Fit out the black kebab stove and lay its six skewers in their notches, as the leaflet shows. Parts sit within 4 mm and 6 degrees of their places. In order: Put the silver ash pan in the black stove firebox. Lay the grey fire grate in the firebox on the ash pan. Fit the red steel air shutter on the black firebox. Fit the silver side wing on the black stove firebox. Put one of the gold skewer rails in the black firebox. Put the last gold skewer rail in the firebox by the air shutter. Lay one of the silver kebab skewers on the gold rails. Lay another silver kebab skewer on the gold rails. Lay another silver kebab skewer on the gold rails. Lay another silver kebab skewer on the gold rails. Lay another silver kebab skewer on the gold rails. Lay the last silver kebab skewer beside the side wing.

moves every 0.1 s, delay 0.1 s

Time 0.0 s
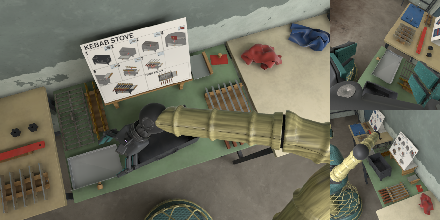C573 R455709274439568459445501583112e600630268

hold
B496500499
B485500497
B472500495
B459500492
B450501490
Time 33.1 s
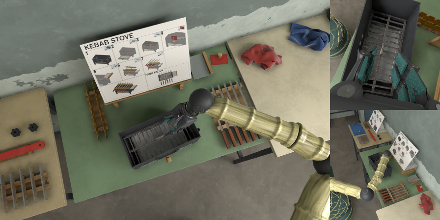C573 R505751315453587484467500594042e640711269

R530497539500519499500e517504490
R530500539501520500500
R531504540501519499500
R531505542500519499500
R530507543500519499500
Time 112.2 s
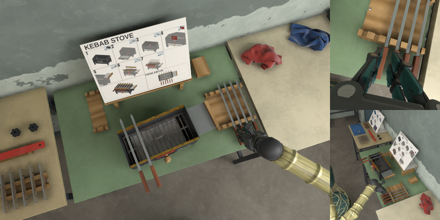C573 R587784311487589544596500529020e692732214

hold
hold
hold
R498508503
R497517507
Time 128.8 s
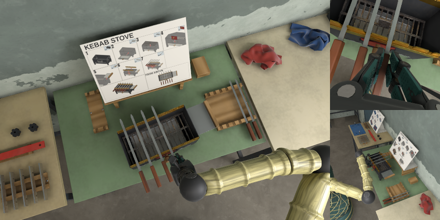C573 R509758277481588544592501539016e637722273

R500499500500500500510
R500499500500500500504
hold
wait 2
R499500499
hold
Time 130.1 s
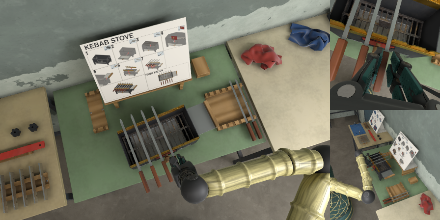C573 R510753275481588544592501539020e638720272

R522483497e521498487
R533490503e535502478
R541497509500501500500e544508471
R545504513
R546509517
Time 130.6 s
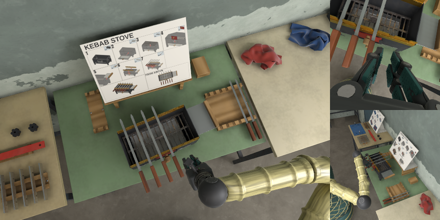C573 R524746274481588544592501538020e652720263

R545511518500501500500
R546513518
R545514519500501500500
R544515519
R543516519500501500500
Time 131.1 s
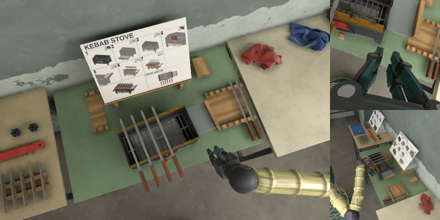C573 R552753285481588544593501537020e680726234

R543516520
R543516520500501500500
R543516520500502500500
R543517520501502500500
R542518520501503500500
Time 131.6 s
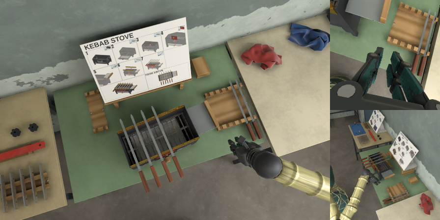C573 R574761295482588544594501535020e691729217

R542519520501504499500
R540520522501504499500
R537522522501503500500
R532525522501502500500
R524526521
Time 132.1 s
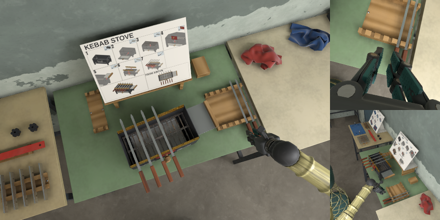C573 R599774309485587546596501530020e697732202

R512524517
R502518511
R498509505
R498501501500501500500
hold
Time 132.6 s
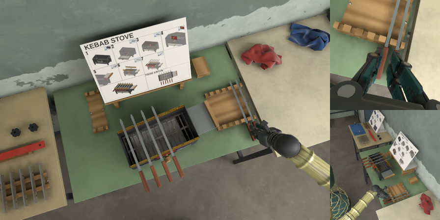C573 R604784315486587547596500529020e697732203

hold
R498500500
hold
R498504503
R497512507
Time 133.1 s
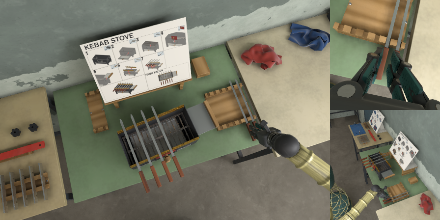C573 R603784316486587547596500529020e696732204

R497518509500499499500
R497518509
R498516507
R498513506
R497509505
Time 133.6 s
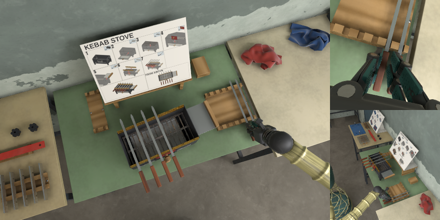C573 R602792320486588546596500529020e695732208

hold
hold
hold
hold
R500499500500500500481
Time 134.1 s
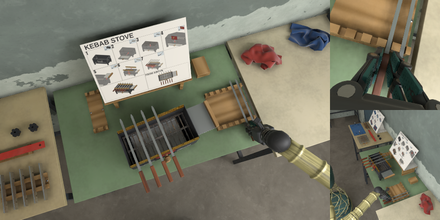C573 R602795321486587546596500529020e694732210

hold
hold
hold
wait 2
R499488499
R498476499
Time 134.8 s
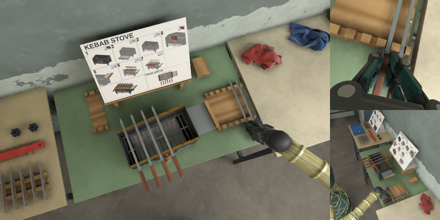C573 R602795321486588546596500529016e694732210

R491466495
R483461491
R474459487501499500500
R468461484500498500500
R464464481
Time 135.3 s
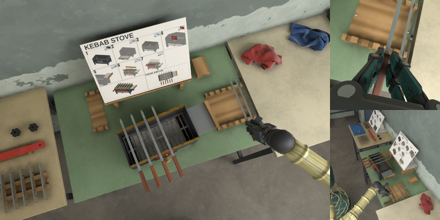C573 R595777318486587547595500530016e693732211

R462466481500498500500
R461468480
R460470479500498500500
R460473479e484494529
R458475479500499500500e481495533
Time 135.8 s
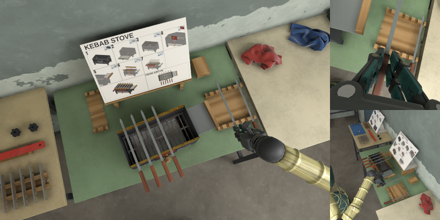C573 R575759307484587546595500533016e688729223

R456478478500498500500e477495535
R454482478
R453487478500498500500
R453491478
R452497478500498500500
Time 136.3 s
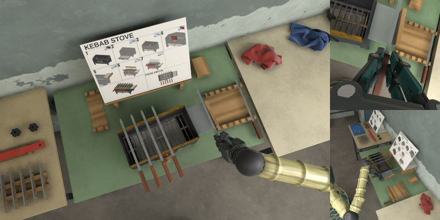C573 R549748294483587546594500535016e671724246

R452501478
R454505479500499500500e461497536
R458507481500498500500
R468507486
R478505491
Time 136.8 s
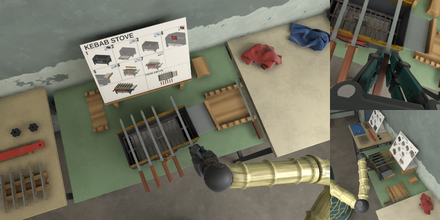C573 R524750283482588545593499538016e651721264

R489502495
R496500498
hold
hold
hold
R500500500
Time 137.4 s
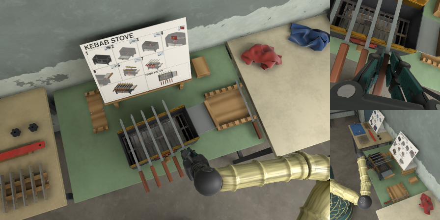C573 R520751281482588544592500538016e649721266

R501500500
hold
hold
hold
R500504500
R499509500500499501500
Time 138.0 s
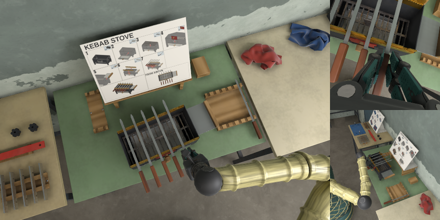C573 R520751282482588544592500538016e649721265

R499511500
R499509499
R499508499
R500507499
R500505499
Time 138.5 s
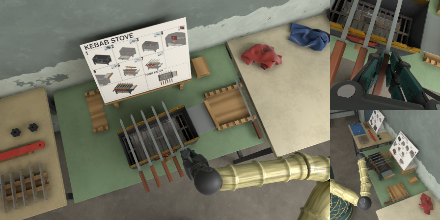C573 R520756282481588544592501539016e650723265

hold
hold
hold
hold
R500499500500500500510
R500499500500500500504
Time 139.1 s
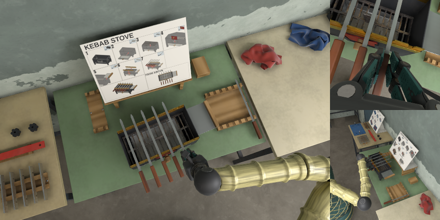C573 R520758282481588544592501539017e650724265

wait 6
R499500499
hold
hold
R499500500
hold
hold
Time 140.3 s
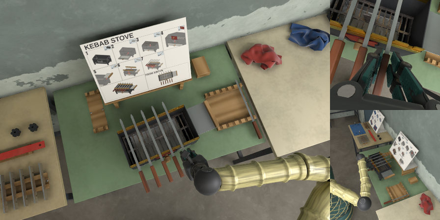C573 R520758282481588544592501539020e650724265

R502489494
R505479489
R509474488e506493495
R515476490500501500500e511495491
R528481496500503500500e524497481
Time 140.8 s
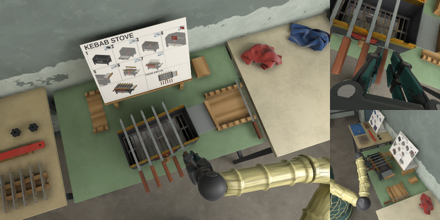C573 R523749277480587544592501539020e652721263

R540487502501503500500e535501470
R546497508501503500500e543508462
R548506514500503500500e542512458
R548512518
R548514520500502500500
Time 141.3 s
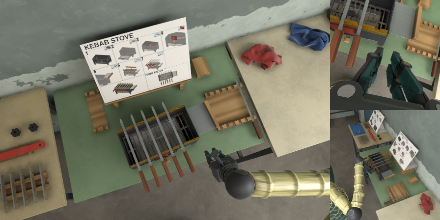C573 R546747281483587546594501534020e671723246

R548516520
R547517519501502500500
R546517519
R546517520
R546518521500501500500
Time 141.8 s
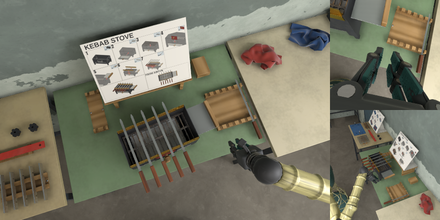C573 R573756293484587547595501531020e689729221

R545519521
R544520521501501500500e513501468
R543521522501502500500e511499472
R542523522e508500477
R539525523e506501482
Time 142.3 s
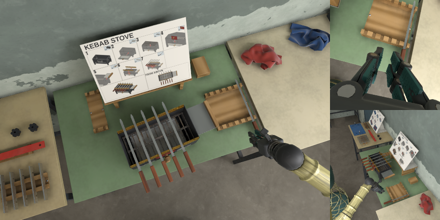C573 R598767305485587547596500529020e697731201

R533528524e503499490
R526530524
R513526519501501500500
R503520512
R498510505
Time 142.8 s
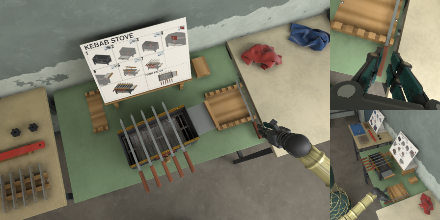C573 R612782317485587548596501529020e699731197

R497502501
hold
hold
R497498500
R498499500
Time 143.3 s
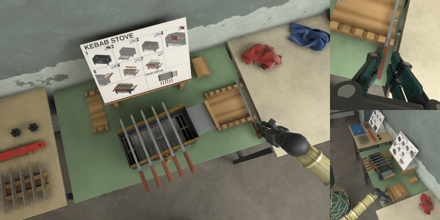C573 R612784318485586548596500529020e698731198

R499499500
hold
hold
hold
R500509505500500499500
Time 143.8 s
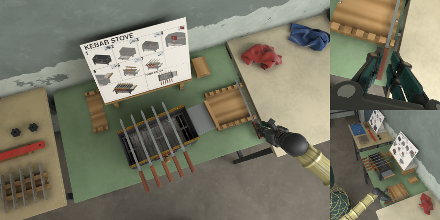C573 R611784318485586548596500529020e698731199

R498517509
R496519510
R497516509499500500500
R498514507
R497512506
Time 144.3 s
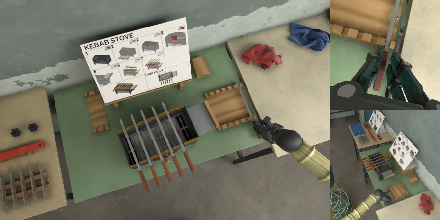C573 R610792322486587547596500529020e697731203

R498507504
hold
hold
hold
R499499499501500499480
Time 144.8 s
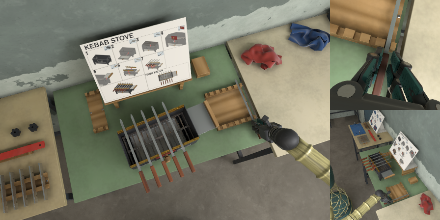C573 R610795324486587547596500529020e696731206

hold
R499499499500500500500
R500499500
hold
hold
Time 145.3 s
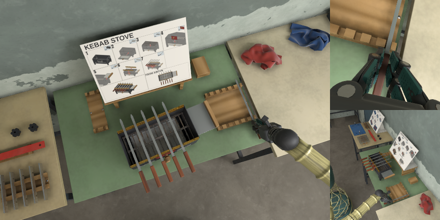C573 R610795324486587548596500529016e696731205

R500488500
R498475499
R490465494
R479460489500499500500
R469460485500498500500
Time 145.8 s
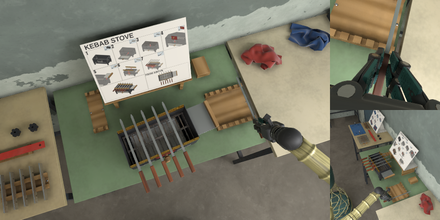C573 R606781321486587547596500529016e696731206

R463462482500498500500
R458465479500498500500
R456468478500498500500
R455469478500498500500
R455471478500498500500
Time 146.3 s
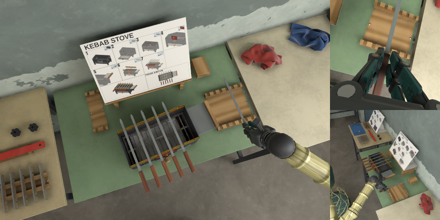C573 R584763311484587547595500532016e691730216

R455474478500498500500
R455476478
R455480478500498500500e478493536
R452482478e475494538
R450487477500498500500
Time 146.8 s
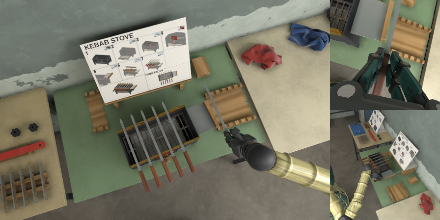C573 R560751299483587547594500535016e680727234

R450492478500498500500
R451498479500498500500
R454502480500498500500
R464504484500498500500
R476504489e481500518
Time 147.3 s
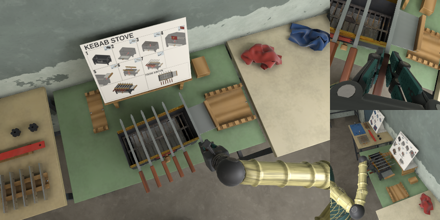C573 R536750288482587546593499537016e666723251

R488502495e491502509
R496501499e497502503
R499499500
hold
hold
hold
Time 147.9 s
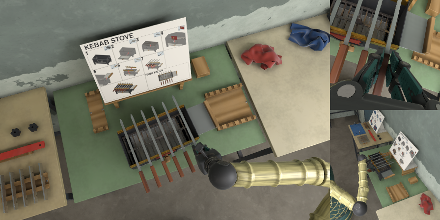C573 R531751287481587545593500538016e660723256

R501500499
R502500499
hold
hold
hold
R499505499501500501500
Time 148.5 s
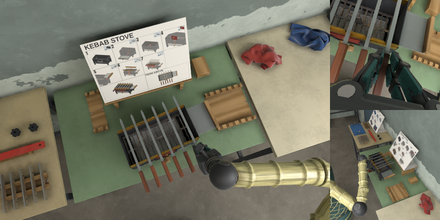C573 R532751287481587545593500538016e661723256

R499510499
R499511499
R499510499500500501500
R499509499
R500507500
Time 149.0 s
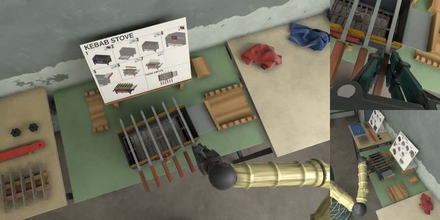C573 R532756286480587546593501538016e662724255

R500504500
hold
hold
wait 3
R498499499
hold
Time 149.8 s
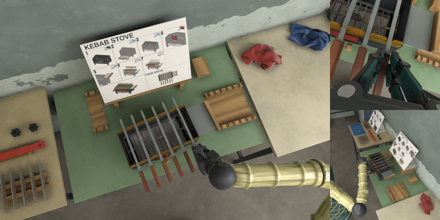C573 R532758287480587546593501538016e662725255

hold
hold
R500500500500500500518
hold
hold
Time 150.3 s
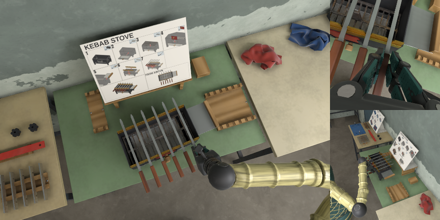C573 R532758287480587546593501538021e662725255

hold
hold
hold
R502490495500500500526
R504481489
R507473486
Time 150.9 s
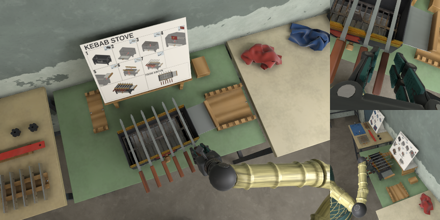C573 R532755285480587546593501538039e662724255

R511470486
R517468486
R522466486e515494484
R525465486e516498483
R526465487
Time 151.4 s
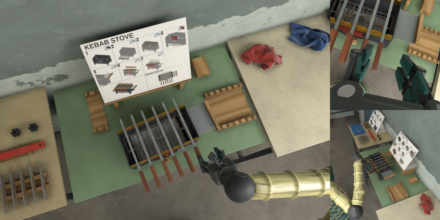C573 R541738277480586546593501538060e668720249

R525466487
R523468488
R518475491
R512483494
R506491497
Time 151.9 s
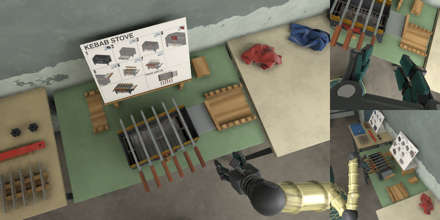C573 R553722271480586546593501538060e676718240

hold
hold
hold
hold
hold
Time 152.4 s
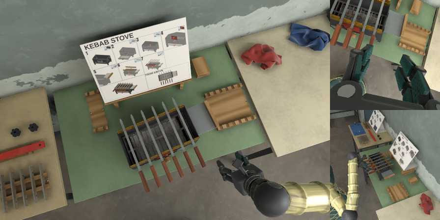C573 R554720271480587546593501538060e676718239

hold
hold
hold
hold
